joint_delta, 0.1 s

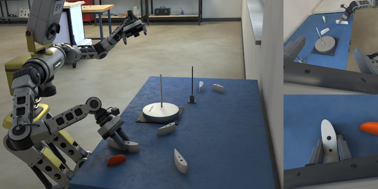R joints 18 60 -19 118 -148 78 53, 490 -374 20, 63 -21 -75, -31 -95 0, 29. L joints 67 56 -24 82 -51 90 -69, 469 258 327, 17 -93 -33, -92 -2 -39, 110. Torso joints 305. Base. Camera 694 -1533 681, -11 93 -36, 99 9 -5

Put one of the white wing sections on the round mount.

R511503504506510513497471
